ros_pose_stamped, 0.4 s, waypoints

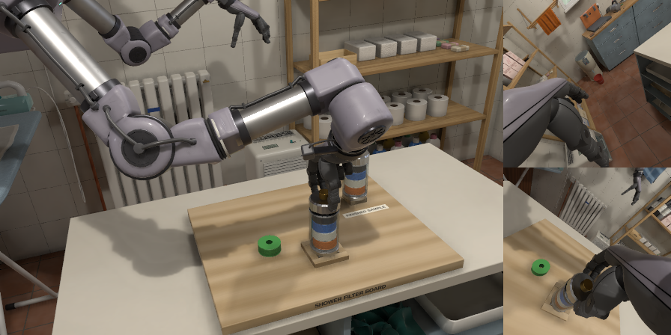R 505 -354 158, 1 0 -100, 6 100 0, 51, tips 15 14 124, 24 81 126, 5 79 125, -11 40 63, -27 38 57. L 593 425 295, 0 0 -100, -100 0 0, 96, tips 15 12 123, 26 -105 124, 5 -106 125, -16 -106 122, -40 -102 103. Base. Camera 212 -986 593, 21 86 -47, 96 -28 -8
right_pose: {position: {x: 0.5052, y: -0.3541, z: 0.1577}, orientation: {x: 0.029, y: 1.000, z: -0.001, w: 0.003}}
right_gripper: {position: 0.0508}
right_thumb: {thumb_x: 0.0147, thumb_y: 0.0143, thumb_z: 0.1243}
right_index: {index_x: 0.0236, index_y: 0.0808, index_z: 0.1256}
right_middle: {middle_x: 0.0050, middle_y: 0.0792, middle_z: 0.1252}
right_ring: {ring_x: -0.0114, ring_y: 0.0400, ring_z: 0.0633}
right_little: {little_x: -0.0271, little_y: 0.0377, little_z: 0.0566}
left_pose: {position: {x: 0.5927, y: 0.4247, z: 0.2952}, orientation: {x: 0.707, y: -0.707, z: 0.000, w: 0.000}}
left_gripper: {position: 0.0960}
left_thumb: {thumb_x: 0.0150, thumb_y: 0.0120, thumb_z: 0.1231}
left_index: {index_x: 0.0259, index_y: -0.1054, index_z: 0.1244}
left_middle: {middle_x: 0.0050, middle_y: -0.1062, middle_z: 0.1253}
left_ring: {ring_x: -0.0161, ring_y: -0.1063, ring_z: 0.1217}
left_little: {little_x: -0.0397, little_y: -0.1020, little_z: 0.1032}
base: {forward: 0.0000, left: 0.0000, turn_left: 0.000}

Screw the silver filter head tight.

right_pose: {position: {x: 0.5037, y: -0.3544, z: 0.1573}, orientation: {x: 0.414, y: 0.910, z: -0.005, w: 0.000}}
right_gripper: {position: 0.0351}
right_thumb: {thumb_x: 0.0163, thumb_y: 0.0333, thumb_z: 0.1213}
right_index: {index_x: 0.0226, index_y: 0.0708, index_z: 0.1246}
right_middle: {middle_x: 0.0050, middle_y: 0.0687, middle_z: 0.1233}
right_ring: {ring_x: -0.0114, ring_y: 0.0400, ring_z: 0.0586}
right_little: {little_x: -0.0271, little_y: 0.0377, little_z: 0.0546}
left_pose: {position: {x: 0.5924, y: 0.4246, z: 0.2950}, orientation: {x: 0.707, y: -0.707, z: 0.000, w: 0.000}}
base: {forward: -0.0002, left: 0.0000, turn_left: 0.000}
